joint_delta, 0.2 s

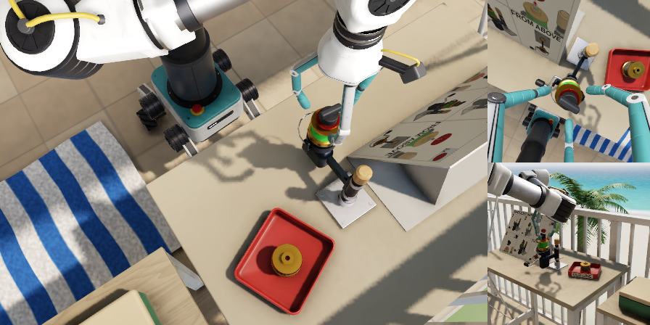R joints 62 18 -66 96 63 -105 164, 575 -4 208, 0 0 -100, -9 -100 0, 70, tips 0 -42 199, 36 21 200, -35 21 200. Torso joints 499. Camera 761 -292 796, -32 19 -93, 60 80 -4

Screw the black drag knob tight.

R504499503502504494502499t500500500i500500500m500500499
